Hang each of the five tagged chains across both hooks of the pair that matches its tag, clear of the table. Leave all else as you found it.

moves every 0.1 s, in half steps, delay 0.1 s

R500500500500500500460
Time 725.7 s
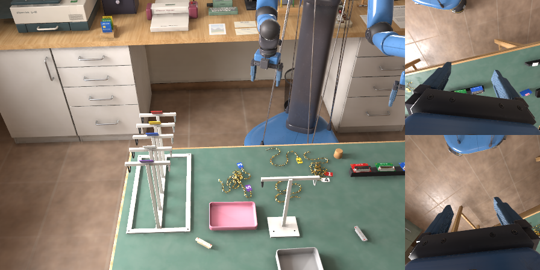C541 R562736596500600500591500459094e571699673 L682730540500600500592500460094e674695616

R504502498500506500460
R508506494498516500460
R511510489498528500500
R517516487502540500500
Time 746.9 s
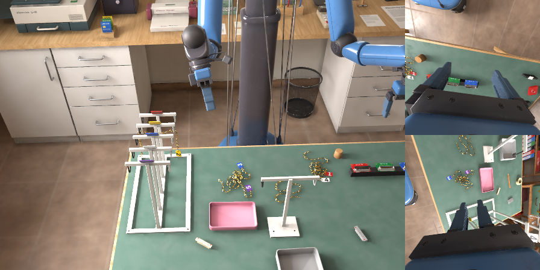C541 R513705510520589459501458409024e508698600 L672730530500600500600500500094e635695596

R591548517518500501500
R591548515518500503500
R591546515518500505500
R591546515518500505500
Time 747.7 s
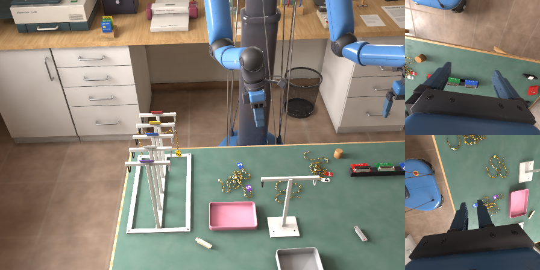C541 R552726516512598484502484401024e521696595 L672730530500600500600500500094e635695596

R591546515517502509500
R589544515515502509500
R589544515512502507500
R589546515510502507500
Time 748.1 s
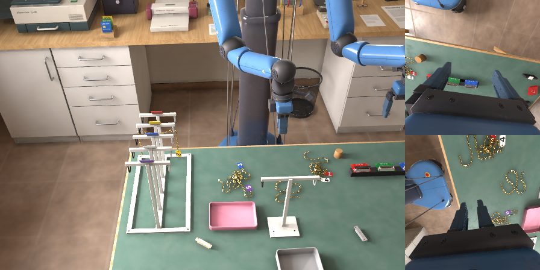C541 R572736519504600496501496400024e532691589 L672730530500600500600500500094e635695596

R589544513506502508500
R583540511504502506500
R573534510504500504500
R554526507502500502500
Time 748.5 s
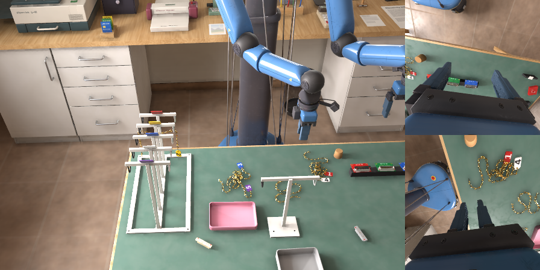C541 R593747522498600502500502400024e544683583 L672730530500600500600500500094e635695596

R536516504
R516508501
hold
R500498500
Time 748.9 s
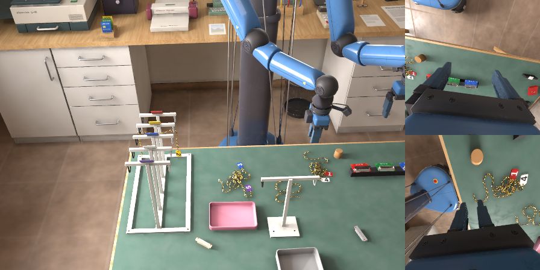C541 R598750523498600503500503400024e547681581 L672730530500600500600500500094e635695596

R500498500
R500502500
R500518498
R500532498498498498500
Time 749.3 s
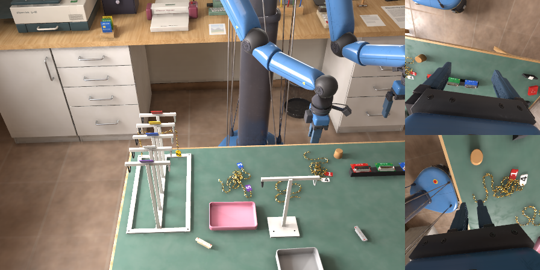C541 R598750523498600502500502400024e548680581 L672730530500600500600500500094e635695596

R500542498496498496500
R498546498498498496500
R498538498
R500530500
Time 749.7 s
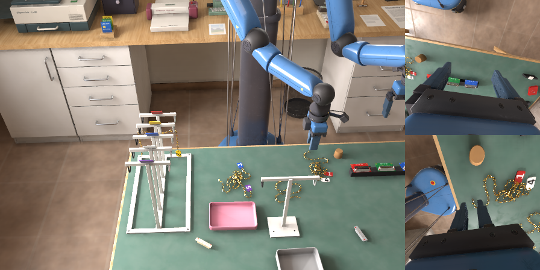C541 R597760522500600501501501400024e548680580 L672730530500600500600500500094e635695596

R502528500
R502524500
R500514500
hold
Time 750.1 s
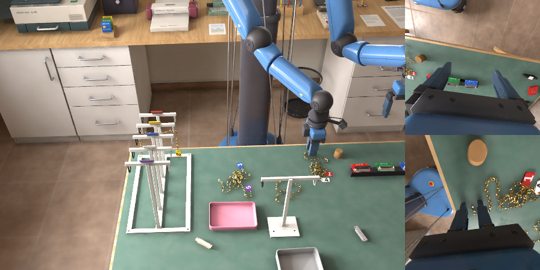C541 R598766522500600501501501400024e550677578 L672730530500600500600500500094e635695596

hold
R500502500498500500476
hold
hold
